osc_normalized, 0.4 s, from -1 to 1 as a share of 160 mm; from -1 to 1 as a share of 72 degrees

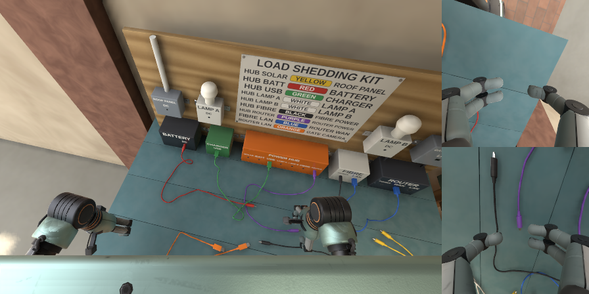R 261 -255 60, 0 -1 -100, 100 -2 0, 37, tips 0 -27 130, 12 26 131, -12 26 131. L 257 345 77, 0 0 -100, -1 100 0, 36, tips 0 27 130, 12 -26 130, -12 -26 131. Base. Head 0 58. Camera 119 8 817, 52 0 -85, 0 -100 0

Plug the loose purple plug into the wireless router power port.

[-0.001, -0.011, -0.003, 0.000, 0.000, 0.000, 0.42, 0.000, 0.000, 0.000, 0.000, 0.000, 0.000, 0.000, 0.000, 0.000, -0.001, -0.011, 0.004, 0.000, 0.000, 0.000, 0.43, 0.000, 0.000, 0.000, 0.000, 0.000, 0.000, 0.000, 0.000, 0.000, 0.006, 0.044, 0.014, 0.000, 0.000]
